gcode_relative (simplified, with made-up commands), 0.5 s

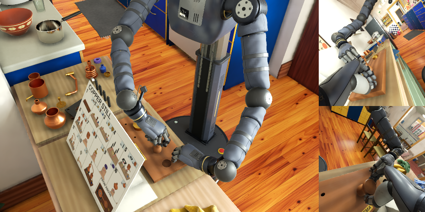R 510 163 895, -1 0 -100, -33 94 0, 43, tips 15 17 125, 24 75 126, 6 74 125, -10 40 66, -22 39 59. L 478 266 843, 1 -50 -87, 0 87 -50, 1, tips 15 -40 123, 21 -56 125, 4 -56 126, -12 -57 122, -27 -59 109. Base. Camera 1017 637 1758, -53 -48 -70, -67 74 0

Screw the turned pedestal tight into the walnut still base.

T1 G91 G1 X0.0 Y0.8 Z0.4 A-0.2 B-0.4 C-32.2 S26.3
T1 M100 (thumb) 1.2 5.7 -0.9
T1 M100 (index) -0.7 -6.9 -0.9
T1 M100 (middle) 0.0 -5.3 -0.7
T1 M100 (little) 0.8 0.0 -1.1
T2 G91 G1 X0.0 Y0.0 Z0.0 A0.0 B0.0 C0.0 S30.4
T2 M100 (thumb) -0.4 1.9 -0.8
